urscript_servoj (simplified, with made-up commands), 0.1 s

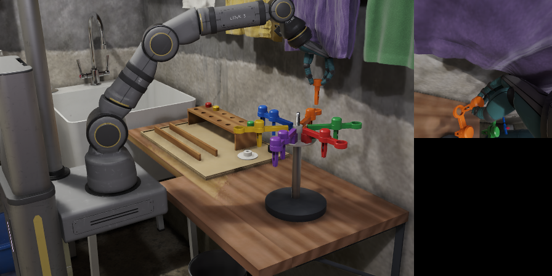R joints 17 28 -6 56 -3 59 9, 588 -203 312, 0 0 -100, 87 -50 0, 17, tips 12 24 104, 17 55 105, 3 52 105. Torso joints 502. Base. Camera -302 -1188 632, 45 82 -34, 87 -49 -3
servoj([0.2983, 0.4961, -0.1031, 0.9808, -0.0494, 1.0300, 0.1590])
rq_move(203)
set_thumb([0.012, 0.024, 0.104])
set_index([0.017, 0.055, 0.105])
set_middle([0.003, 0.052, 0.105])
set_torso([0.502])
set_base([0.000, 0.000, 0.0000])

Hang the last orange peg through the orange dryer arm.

servoj([0.2966, 0.4696, -0.1027, 1.0825, -0.0471, 0.9460, 0.1656])
rq_move(249)
set_thumb([0.014, 0.044, 0.097])
set_index([0.017, 0.040, 0.100])
set_middle([0.003, 0.046, 0.103])
